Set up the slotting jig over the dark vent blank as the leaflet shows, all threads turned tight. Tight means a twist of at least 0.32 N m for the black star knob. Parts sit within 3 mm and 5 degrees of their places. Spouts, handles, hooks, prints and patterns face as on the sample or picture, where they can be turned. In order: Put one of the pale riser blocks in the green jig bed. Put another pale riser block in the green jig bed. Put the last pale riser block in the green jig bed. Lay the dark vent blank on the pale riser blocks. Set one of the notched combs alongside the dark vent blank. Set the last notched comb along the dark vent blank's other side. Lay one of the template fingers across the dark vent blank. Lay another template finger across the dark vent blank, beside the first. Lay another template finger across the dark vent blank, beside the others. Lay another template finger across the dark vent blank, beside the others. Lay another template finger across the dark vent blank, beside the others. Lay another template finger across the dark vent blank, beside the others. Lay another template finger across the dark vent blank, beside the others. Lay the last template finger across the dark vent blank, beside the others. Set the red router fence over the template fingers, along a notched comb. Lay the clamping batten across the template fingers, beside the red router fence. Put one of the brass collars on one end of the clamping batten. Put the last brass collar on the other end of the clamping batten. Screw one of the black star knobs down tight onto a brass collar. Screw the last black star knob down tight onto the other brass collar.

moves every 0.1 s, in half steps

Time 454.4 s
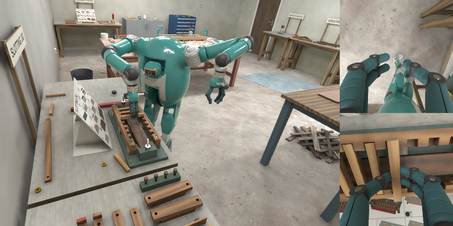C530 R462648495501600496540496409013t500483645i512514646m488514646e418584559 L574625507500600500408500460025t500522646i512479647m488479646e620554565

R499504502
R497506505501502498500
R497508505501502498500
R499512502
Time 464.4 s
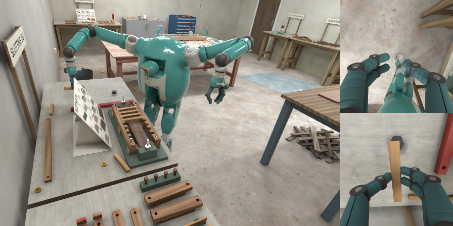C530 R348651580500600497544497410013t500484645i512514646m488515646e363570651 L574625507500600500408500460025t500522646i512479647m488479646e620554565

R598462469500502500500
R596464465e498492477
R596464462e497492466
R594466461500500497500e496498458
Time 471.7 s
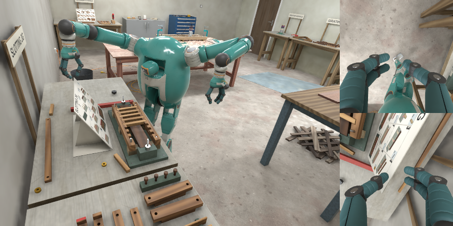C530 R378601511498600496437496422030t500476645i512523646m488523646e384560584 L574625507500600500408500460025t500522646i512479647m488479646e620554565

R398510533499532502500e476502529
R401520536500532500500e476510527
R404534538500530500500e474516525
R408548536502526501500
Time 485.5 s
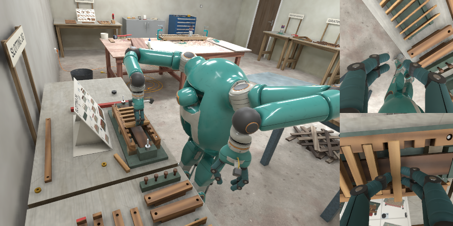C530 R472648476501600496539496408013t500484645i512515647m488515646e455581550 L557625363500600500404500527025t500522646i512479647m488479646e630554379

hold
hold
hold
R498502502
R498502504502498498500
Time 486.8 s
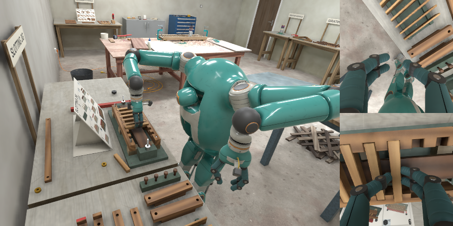C530 R470653478502600497540497408013t500484645i512515647m488515646e455584552 L557625363500600500404500527025t500522646i512479647m488479646e630554379

R500516500
R500510500
hold
hold
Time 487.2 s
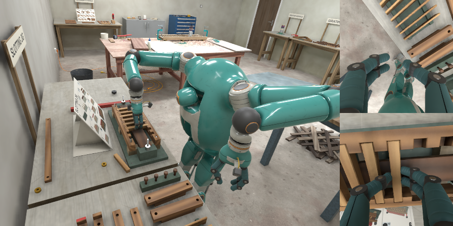C530 R470655478502600497540497408013t500484645i512515647m488515646e455585552 L557625363500600500404500527025t500522646i512479647m488479646e630554379

hold
R500502500t500508497i500494498m500494498
Rt500499500i500499500m500499500
Rt500498500i500502500m500502500
R502500498t500498500i500503500m500503500
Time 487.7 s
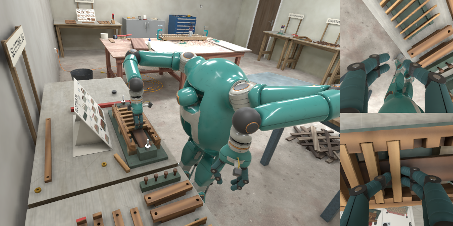C530 R470655478502600497540497408015t500483645i512515647m488515646e455585552 L557625363500600500404500527025t500522646i512479647m488479646e630554379

R500496498t500497500i500504500m500504500
R498486502t500497500i500504500m500504500
R494472516
R488460532500500498500i500502500
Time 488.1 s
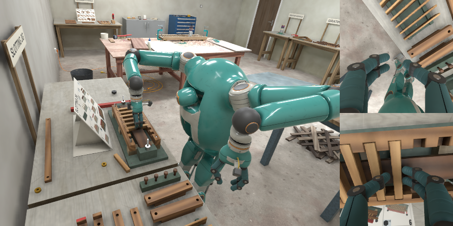C530 R470653478502600497540497408023t500480645i512519647m488519646e455583553 L557625362500600500404500527025t500522646i512479647m488479646e630554379

R478456558500502498500t500499500
R468460580500506498500i500501500
R462466592500506496500e528466600
R460470598500506496500
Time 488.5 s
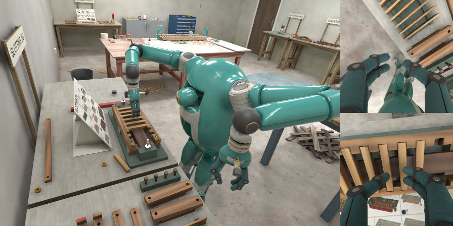C530 R464644492503600497537496407025t500478645i512520647m488521646e459577571 L557625363500600500404500527025t500522646i512479647m488479646e630554379

R458472598498508496500
R456476598500508496500
R454478600500508496500
R452482598500508496500
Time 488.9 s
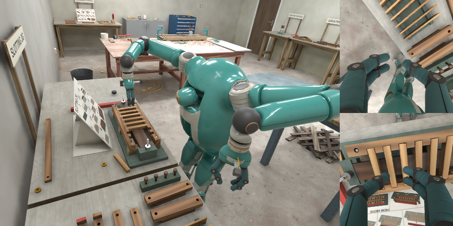C530 R454638516506600495531494405025t500478645i512521647m488521646e469572591 L557625363500600500404500527025t500522646i512479647m488479646e630554379

R450486598500510496500
R450488598500510494500
R448494598498510494500
R446502596498508494500
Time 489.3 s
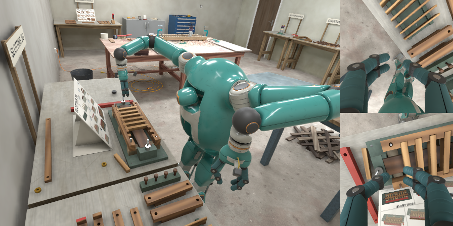C530 R443635538510599493524491403025t500478645i512521647m488521646e479569603 L557625363500600500404500527025t500522646i512479647m488479646e630554379

R446518590498508494500e522494520
R448534584498506494500
R456558568498502494500
R468576552
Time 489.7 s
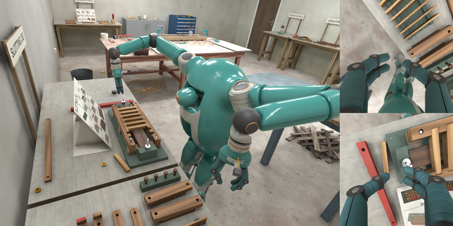C530 R432642555514599491520488403025t500478645i512521647m488521646e482570605 L557625363500600500404500527025t500522646i512479647m488479646e630554379

R482584532500498498500
R490576518
R496558508
R500540502
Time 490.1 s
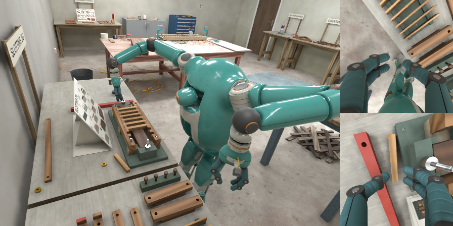C530 R429658560516598491520488403025t500478645i512521647m488521646e479576604 L557625363500600500404500527025t500522646i512479647m488479646e630554379

R500524500500500500500
R500514500
hold
hold
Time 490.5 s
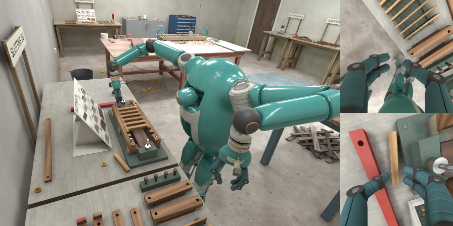C530 R429662560516598491521488403025t500478645i512521647m488521646e478578604 L557625363500600500404500527025t500522646i512479647m488479646e630554379

hold
R500508500
R500516500
R500528500
R498534500498502500500
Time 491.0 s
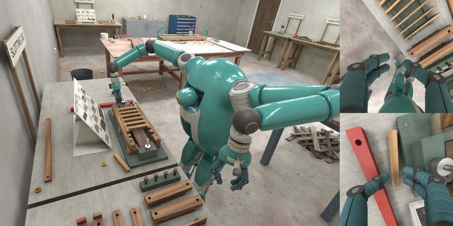C530 R429665560516598491521488403025t500478645i512521647m488521646e478579603 L557625363500600500404500527025t500522646i512479647m488479646e630554379

R498536498
R500530498t500504500i500495500m500496500
R500520500t500505500m500495500
R500512500i500495500
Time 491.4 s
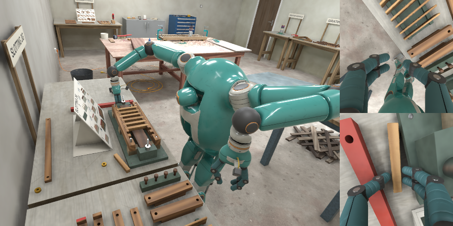C530 R429671560516598490520486403020t500481645i512518647m488518647e476582602 L557625363500600500404500527025t500522646i512479647m488479646e630554379

Rt500505500i500494500m500495500
Rt500501500i500497500m500495500
Rt500503499i500497499m500498499
Rt500509496i500493497m500494497
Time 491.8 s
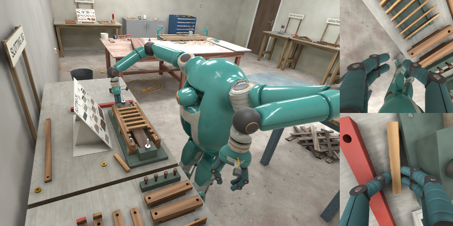C530 R429672560516598490520487403016t500482646i512516647m488515647e476583602 L557625363500600500404500527025t500522646i512479647m488479646e630554379

Rt500515493i500489495m500490495
Rt500516493i500488495m500489496
Rt500516493i500488495m500489496
R500494500
R500484500
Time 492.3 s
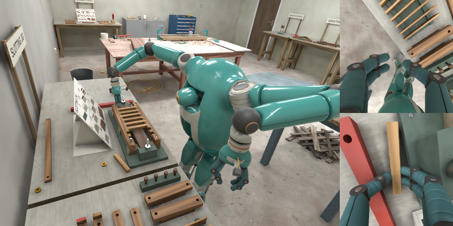C530 R429672560516598490520487403013t500484645i512515646m488515646e476582602 L557625363500600500404500527025t500522646i512479647m488479646e630554379

R500462500e506474504
R502438498
R504414496500498500500
R508400492500496500500
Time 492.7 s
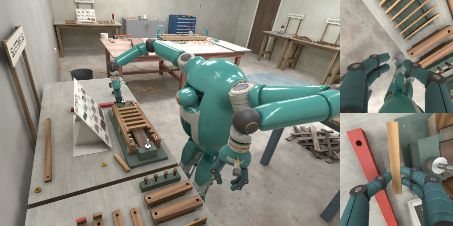C530 R429659560516598490520487403013t500484645i512515646m488515646e479576604 L557625363500600500404500527025t500522646i512479647m488479646e630554379

R514396482500494500500
R520400470500492500500
R526416450502490500500
R532436432500488498500
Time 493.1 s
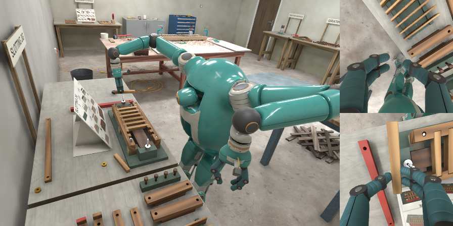C530 R434638553515598491526487404013t500484645i512515646m488515646e482569605 L557625363500600500404500527025t500522646i512479647m488479646e630554379

R538458414500488498500
R540476404500490498500e468498466
R538494398500490500500e460502456
R536504396500492500500
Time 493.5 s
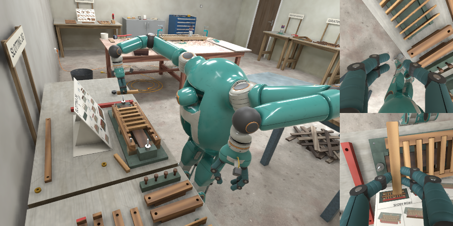C530 R442632533516598493534487407013t500484645i512515646m488515646e475569598 L557624363500600500404500527025t500522646i512479647m488479646e630554379

R538518398500492498500
R536516398498494500500
R536520398498496500500
R538522398498496500500e458518426
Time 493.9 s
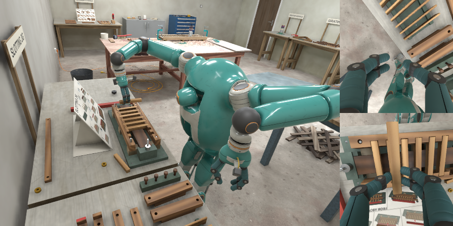C530 R450636511517598493538487408013t500484645i512515646m488515646e465574585 L557625363500600500404500527025t500522646i512479647m488479646e630554379

R538524398e462516420
R536524398500496500500e466518414
R538524400e470520410
R538524400e476522410
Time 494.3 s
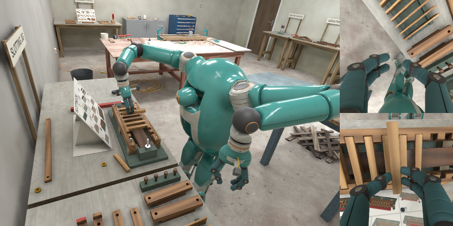C530 R458641489517598494540487409013t500484645i512515646m488515646e457578566 L557625363500600500404500527025t500522646i512479647m488479646e630554379

R538526406e482522412
R534522412498500500500e490518418
R530520430e496516432
R522516448e500512450
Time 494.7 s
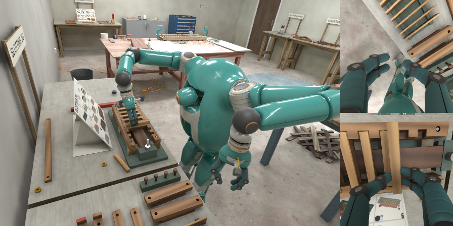C530 R465646472518598494540487409013t500484645i512515646m488515646e455582548 L557625363500600500404500527025t500522646i512479647m488479646e630554379

R514514468
R506508484
R502504496
hold
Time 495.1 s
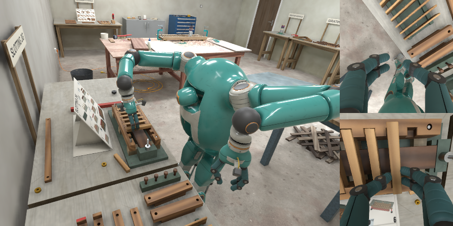C530 R468648466518598494540487409013t500484645i512515646m488515646e455583543 L557625363500600500404500527025t500522646i512479647m488479646e630554379

hold
hold
R500502500
R500504500500502500500
R500506500
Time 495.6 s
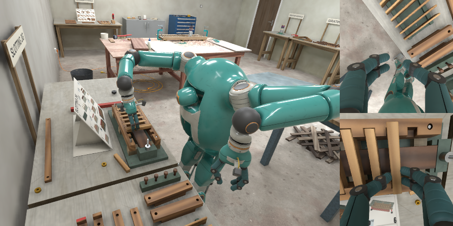C530 R468649466518598493540487409013t500484645i512515646m488515646e455583544 L557625363500600500404500527025t500522646i512479647m488479646e630554379

R500508500502502498500
R500510500
R500514500
R500518500
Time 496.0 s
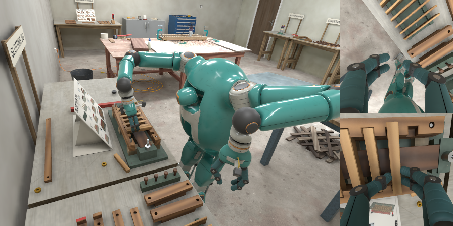C530 R468651466518598494539487409013t500484645i512514646m488515646e455585543 L557625363500600500404500527025t500522646i512479647m488479646e630554379

R500522500
R500518500
R500512500
hold
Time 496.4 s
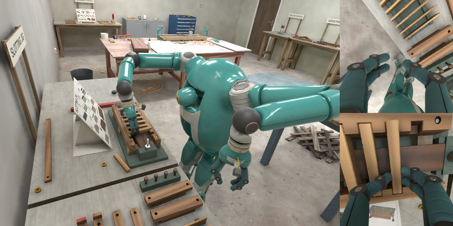C530 R468654466518598494539487409013t500484645i512515646m488515646e455587543 L557625363500600500404500527025t500522646i512479647m488479646e630554379

R500502500
hold
hold
R500500500500500502500
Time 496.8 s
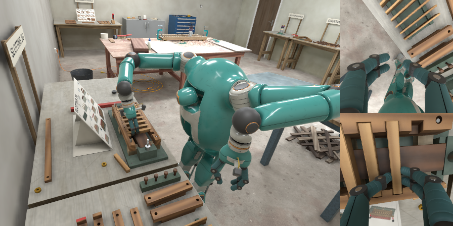C530 R468655466518598494539487409013t500484645i512515646m488515646e455587543 L557625363500600500404500527025t500522646i512479647m488479646e630554379

R500500500498500504500
R500500500498500504500
R502500500
R502500500500502502500
